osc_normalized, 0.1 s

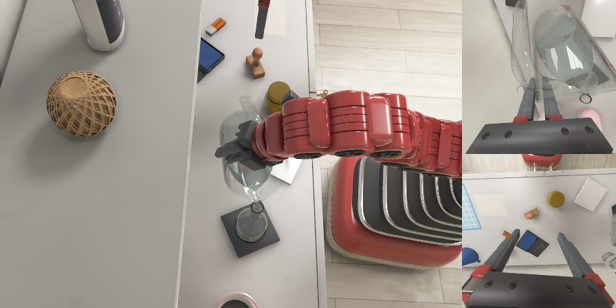R 679 16 236, 0 0 -100, 0 100 0, 80. L 702 348 224, 48 -13 -87, -86 14 -49, 13. Camera 674 684 962, 2 -42 -91, -99 -16 5

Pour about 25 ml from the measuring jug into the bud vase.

[0.000, 0.000, 0.000, 0.000, 0.000, 0.000, -1.00, -0.003, 0.003, 0.006, 0.000, 0.000, 0.000, 1.00]
